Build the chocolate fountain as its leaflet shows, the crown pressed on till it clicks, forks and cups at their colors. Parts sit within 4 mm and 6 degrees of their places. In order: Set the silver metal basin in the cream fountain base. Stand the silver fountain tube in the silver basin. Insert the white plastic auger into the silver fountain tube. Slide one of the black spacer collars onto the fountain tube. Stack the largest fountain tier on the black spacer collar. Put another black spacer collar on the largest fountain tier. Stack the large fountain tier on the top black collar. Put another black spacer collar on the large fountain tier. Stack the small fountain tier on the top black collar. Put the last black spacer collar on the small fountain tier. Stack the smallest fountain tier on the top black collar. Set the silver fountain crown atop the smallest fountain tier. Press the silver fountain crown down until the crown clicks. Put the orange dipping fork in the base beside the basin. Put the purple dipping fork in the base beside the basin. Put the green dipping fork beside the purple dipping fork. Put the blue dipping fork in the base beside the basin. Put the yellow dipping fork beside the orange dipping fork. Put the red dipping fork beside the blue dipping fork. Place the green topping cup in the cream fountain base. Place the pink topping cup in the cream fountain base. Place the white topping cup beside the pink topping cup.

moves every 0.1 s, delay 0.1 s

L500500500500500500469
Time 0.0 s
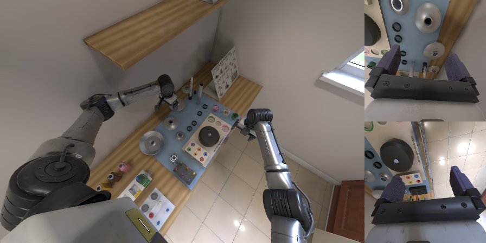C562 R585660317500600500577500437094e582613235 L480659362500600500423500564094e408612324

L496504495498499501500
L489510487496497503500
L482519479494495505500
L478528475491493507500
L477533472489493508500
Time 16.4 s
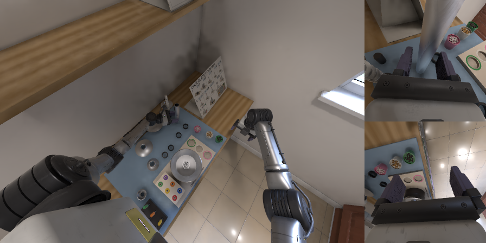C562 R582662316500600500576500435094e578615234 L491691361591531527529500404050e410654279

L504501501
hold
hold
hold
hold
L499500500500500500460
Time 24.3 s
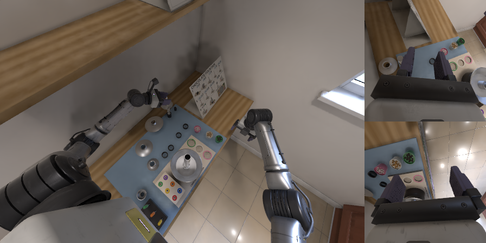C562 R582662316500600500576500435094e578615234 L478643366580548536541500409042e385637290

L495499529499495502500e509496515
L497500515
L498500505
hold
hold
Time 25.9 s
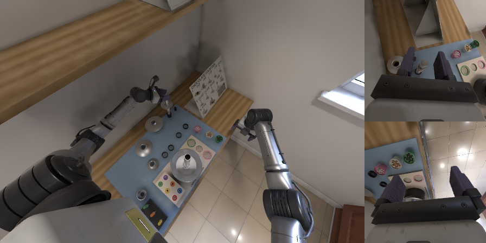C562 R582662316500600500576500435094e578615234 L476651377577550541547500412042e390638295

L500500500500500500461
hold
hold
hold
hold
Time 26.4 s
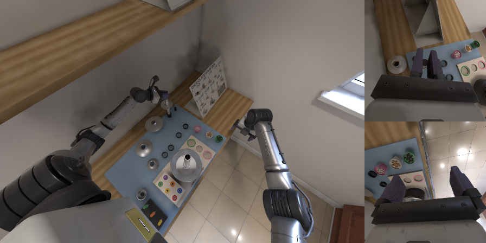C562 R582662316500600500576500435094e578615234 L476651377576550541547500412013e390638295

L500493500
L500482500
L500473500
L500471500
L504476500500502500500
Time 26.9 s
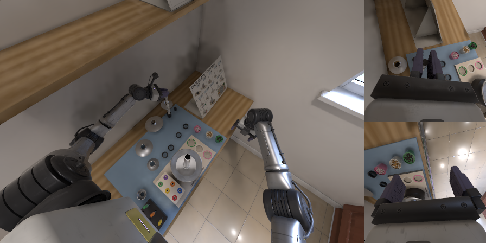C562 R582662316500600500576500435094e578615234 L476645377576550541547500412012e389636296

L512486499500503500500
L523492496500506500500
L535493492500511499500
L542489488500514500500
L545484483501516500500
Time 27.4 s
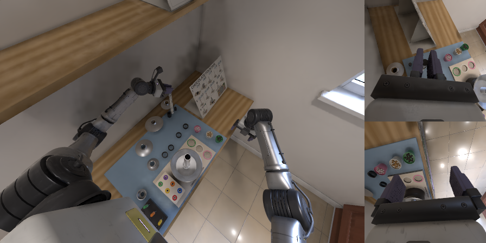C562 R582662316500600500576500435094e578615234 L485637375580550533538499408012e393634303

L543479477501517500500
L539475473500517500500e521492519
L534472469499516500500
L530470467500516500500
L527469464500517500500
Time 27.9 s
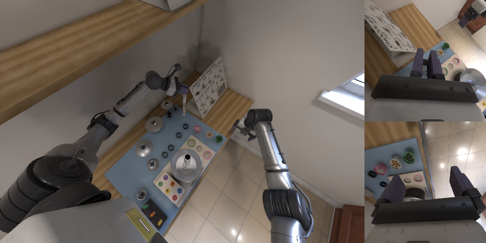C562 R582662316500600500576500435094e578615234 L507625362586550508510500400012e406632313

L523468462500517499500
L519467461500517499500
L516468460500517500500
L513468459500517500500
L510467458500517500500
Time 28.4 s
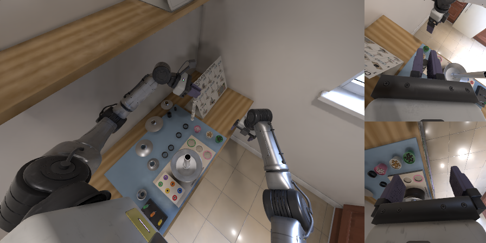C562 R582662316500600500576500435094e578615234 L519608342585550481478500402012e416627320

L508467457500517500500
L505468457499517500500
L502469456499517500500
L499470455500516499500
L495471454500516499500
